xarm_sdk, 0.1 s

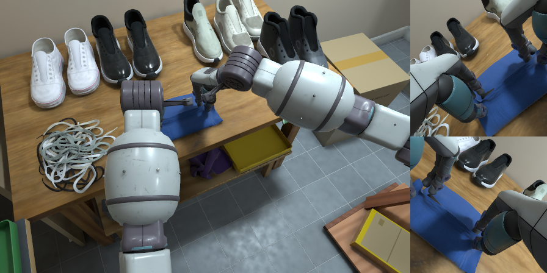R 833 -40 815, 0 0 -100, 99 17 0, 10, tips 21 43 154, 30 72 157, 5 76 156. L 832 121 823, -1 0 -100, -98 18 1, 24, tips 21 -36 155, 31 -80 158, 5 -82 157. Base. Camera 310 221 1495, 50 -25 -83, -43 -90 1
right.set_servo_cartesian([832.6, -40.3, 815.4, -179.8, -0.1, 99.9])
right.set_gripper_position(74)
right.move_thumb(20.6, 43.5, 154.4)
right.move_index(29.9, 71.9, 157.3)
right.move_middle(5.2, 76.4, 155.6)
left.set_servo_cartesian([831.8, 120.6, 823.2, 179.7, 0.0, -100.3])
left.set_gripper_position(174)
left.move_thumb(21.0, -36.0, 154.5)
left.move_index(30.5, -79.9, 157.5)
left.move_middle(5.1, -81.7, 157.0)
base.move(0.0, 0.0, 0.0)

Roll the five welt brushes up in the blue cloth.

right.set_servo_cartesian([838.3, -40.0, 817.4, -179.9, -0.1, 99.9])
right.set_gripper_position(454)
right.move_thumb(21.6, 13.5, 153.4)
right.move_index(29.9, 101.0, 155.3)
right.move_middle(5.5, 99.8, 154.9)
left.set_servo_cartesian([835.3, 120.1, 824.2, 179.7, -0.1, -100.4])
left.set_gripper_position(636)
left.move_thumb(21.0, -1.9, 153.5)
left.move_index(29.5, -113.9, 154.5)
left.move_middle(5.5, -110.4, 155.0)
